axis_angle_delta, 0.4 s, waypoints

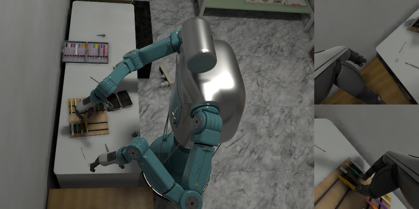R 572 23 247, 0 0 -100, 99 16 0, 6, tips 15 32 125, 15 62 126, 7 44 74. L 465 322 334, 0 0 -100, -100 0 0, 96, tips 15 12 123, 21 -106 124, 4 -106 125. Base. Camera 471 874 1598, -15 -56 -82, -99 9 13

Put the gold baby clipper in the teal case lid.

right position: -0.9 1.5 -3.6; rotation: 0.07 0.21 -0.98 0.5; thumb: 0.0 0.0 0.0; index: 0.0 0.0 0.0; middle: 0.0 0.0 0.0
left position: 0.0 0.0 0.0
base: 0.0 0.0 0.0
